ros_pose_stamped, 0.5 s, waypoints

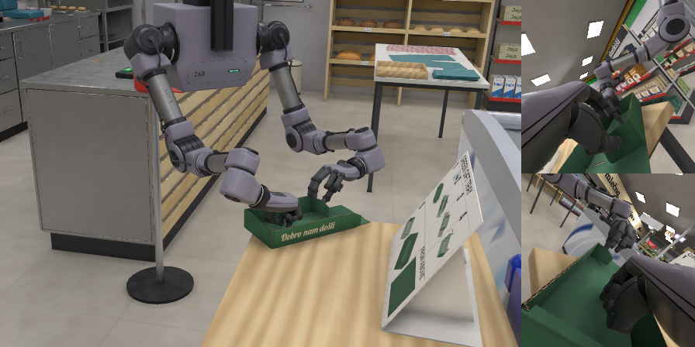R 536 -31 14, 6 33 -94, 3 94 33, 0, tips 21 44 80, 20 48 124, 5 44 75, -11 40 67, -27 37 59. L 498 94 60, 11 -67 -74, -12 73 -67, 42, tips 15 -18 125, 23 -75 126, 5 -75 125, -11 -40 66, -27 -38 60. Base. Camera 1658 -868 693, -78 52 -35, 54 84 3
right_pose: {position: {x: 0.5356, y: -0.0311, z: 0.0142}, orientation: {x: 0.021, y: 0.985, z: 0.169, w: 0.028}}
right_gripper: {position: 0.0000}
right_thumb: {thumb_x: 0.0213, thumb_y: 0.0439, thumb_z: 0.0803}
right_index: {index_x: 0.0205, index_y: 0.0480, index_z: 0.1242}
right_middle: {middle_x: 0.0050, middle_y: 0.0436, middle_z: 0.0746}
right_ring: {ring_x: -0.0113, ring_y: 0.0402, ring_z: 0.0665}
right_little: {little_x: -0.0270, little_y: 0.0372, little_z: 0.0593}
left_pose: {position: {x: 0.4978, y: 0.0943, z: 0.0602}, orientation: {x: -0.073, y: 0.929, z: -0.361, w: 0.028}}
left_gripper: {position: 0.0418}
left_thumb: {thumb_x: 0.0152, thumb_y: -0.0182, thumb_z: 0.1247}
left_index: {index_x: 0.0230, index_y: -0.0751, index_z: 0.1255}
left_middle: {middle_x: 0.0050, middle_y: -0.0749, middle_z: 0.1253}
left_ring: {ring_x: -0.0113, ring_y: -0.0401, ring_z: 0.0657}
left_little: {little_x: -0.0270, little_y: -0.0376, little_z: 0.0599}
base: {forward: 0.0000, left: 0.0000, turn_left: 0.000}

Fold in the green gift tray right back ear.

right_pose: {position: {x: 0.5346, y: -0.0308, z: 0.0076}, orientation: {x: 0.022, y: 0.986, z: 0.166, w: 0.028}}
right_thumb: {thumb_x: 0.0215, thumb_y: 0.0431, thumb_z: 0.0808}
right_index: {index_x: 0.0203, index_y: 0.0410, index_z: 0.1218}
right_middle: {middle_x: 0.0050, middle_y: 0.0435, middle_z: 0.0745}
right_ring: {ring_x: -0.0115, ring_y: 0.0402, ring_z: 0.0664}
right_little: {little_x: -0.0269, little_y: 0.0372, little_z: 0.0592}
left_pose: {position: {x: 0.4885, y: 0.0503, z: 0.0562}, orientation: {x: -0.007, y: 0.933, z: -0.359, w: 0.004}}
left_gripper: {position: 0.0419}
left_thumb: {thumb_x: 0.0150, thumb_y: -0.0178, thumb_z: 0.1247}
left_index: {index_x: 0.0230, index_y: -0.0759, index_z: 0.1257}
left_middle: {middle_x: 0.0050, middle_y: -0.0750, middle_z: 0.1254}
left_ring: {ring_x: -0.0112, ring_y: -0.0398, ring_z: 0.0662}
left_little: {little_x: -0.0270, little_y: -0.0377, little_z: 0.0596}
base: {forward: 0.0003, left: 0.0002, turn_left: 0.000}
